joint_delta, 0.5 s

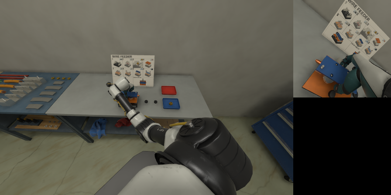R joints 31 4 78 -22 -81 41, 581 -332 98, 0 0 -100, 71 -70 0, 65, tips 14 7 124, 24 87 125, 7 87 125, -10 40 66, -21 39 59. Torso joints 432. Base. Head -43 47. Camera 52 -58 675, 50 -46 -73, -68 -74 0

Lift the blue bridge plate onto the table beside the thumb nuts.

R499500500500500500475t501507500i500492500m500492500r500500501l500500501 B500500500
